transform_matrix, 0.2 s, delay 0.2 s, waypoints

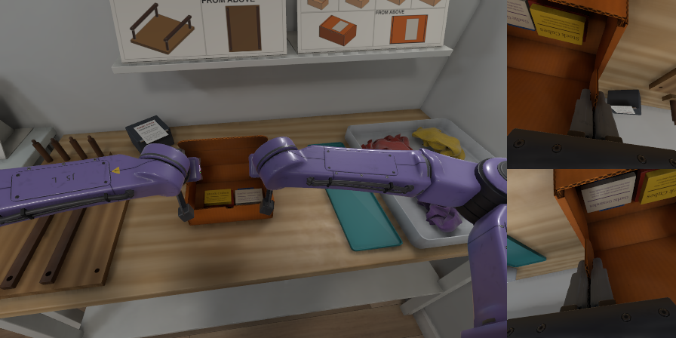R 560 -96 961, 70 -3 -71, 6 100 2, 7. L 565 106 962, 69 -1 -72, -1 100 -2, 7. Base. Head -7 46. Camera 130 -10 1398, 69 -8 -72, -12 -99 0
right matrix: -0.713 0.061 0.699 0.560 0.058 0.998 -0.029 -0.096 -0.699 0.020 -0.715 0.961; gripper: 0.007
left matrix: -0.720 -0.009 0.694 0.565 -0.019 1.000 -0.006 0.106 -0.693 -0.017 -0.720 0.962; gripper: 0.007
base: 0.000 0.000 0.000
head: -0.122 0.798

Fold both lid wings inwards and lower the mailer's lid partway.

right matrix: -0.489 0.011 0.872 0.543 -0.012 1.000 -0.019 -0.096 -0.872 -0.020 -0.489 0.936
left matrix: -0.499 0.040 0.866 0.549 0.034 0.999 -0.027 0.109 -0.866 0.016 -0.500 0.935; gripper: 0.004
base: 0.001 0.000 0.000
head: -0.124 0.798
